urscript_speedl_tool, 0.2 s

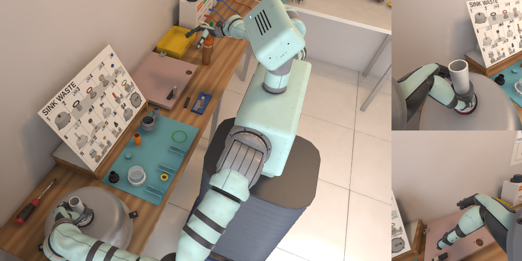R 35 781 1152, -72 58 -39, -48 0 88, 81, tips 13 -10 103, 18 89 104, 3 90 105. L -313 911 398, 28 82 50, 89 -2 -46, 52, tips 14 -6 105, 20 -70 105, 6 -70 106. Base. Camera 1839, 5 77 63, 100 -6 0

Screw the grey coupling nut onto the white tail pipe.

speedl(in_tool([0.000, -0.002, -0.001, 0.00, 0.00, 0.00]), a=5) # right
rq_move(0) # right
set_thumb([0.000, 0.000, 0.000]) # right
set_index([0.000, 0.000, 0.000]) # right
set_middle([0.000, 0.000, 0.000]) # right
speedl(in_tool([-0.002, 0.009, 0.001, 1.07, -0.02, -1.58]), a=5) # left
rq_move(72) # left
set_thumb([-0.001, 0.007, 0.000]) # left
set_index([0.000, -0.006, 0.000]) # left
set_middle([0.000, -0.008, 0.000]) # left
set_base([0.000, 0.000, 0.00])
